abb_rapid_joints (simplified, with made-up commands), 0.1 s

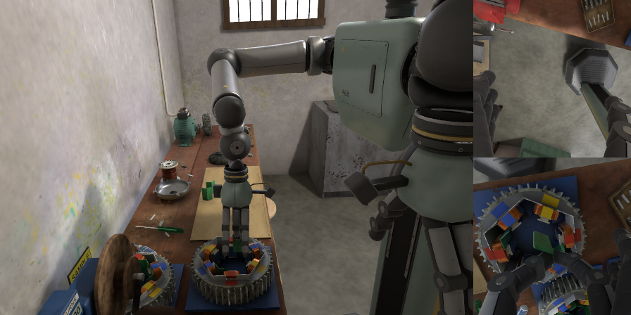R joints 89 14 -106 105 -66 -7 103, 440 27 166, 3 15 -99, 24 96 15, 0, tips 0 -6 143, 23 78 145, 0 6 146, -23 78 145. L joints 18 137 -21 135 -58 32 -141, 303 451 399, 0 0 -100, 0 -100 0, 126, tips 0 76 145, 23 -74 147, 0 -74 147, -23 -74 147. Torso joints 814. Base. Camera 529 684 649, -13 -92 -38, -99 16 -4
T_ROB_R: MoveAbsJ [88.9,14.1,-106.4,105.0,-65.5,-7.3,103.4], v10, fine, tool0;
T_ROB_R: g_MoveTo 0.0;
T_ROB_R: Set_thumb [0.0,-6.4,143.4];
T_ROB_R: Set_index [23.0,78.1,145.2];
T_ROB_R: Set_middle [0.0,6.2,145.6];
T_ROB_R: Set_ring [-23.0,77.9,145.3];
T_ROB_L: MoveAbsJ [17.8,136.8,-20.9,135.3,-57.5,31.7,-141.5], v10, fine, tool0;
T_ROB_L: g_MoveTo 126.1;
T_ROB_L: Set_thumb [0.0,75.7,144.9];
T_ROB_L: Set_index [23.0,-74.1,146.5];
T_ROB_L: Set_middle [0.0,-74.1,146.5];
T_ROB_L: Set_ring [-23.0,-74.1,146.5];
Set_torso [813.8];
Set_base [0.0,0.0,0.0];

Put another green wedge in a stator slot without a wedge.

T_ROB_R: MoveAbsJ [87.7,10.6,-106.6,100.7,-64.5,-6.3,98.5], v200, fine, tool0;
T_ROB_R: Set_thumb [0.0,22.0,124.0];
T_ROB_R: Set_index [23.0,78.4,145.1];
T_ROB_R: Set_middle [0.0,-37.7,107.6];
T_ROB_R: Set_ring [-23.0,78.3,145.2];
T_ROB_L: MoveAbsJ [17.8,136.8,-20.8,135.4,-57.5,31.8,-141.4], v10, fine, tool0;
Set_base [-0.1,-0.1,0.0];
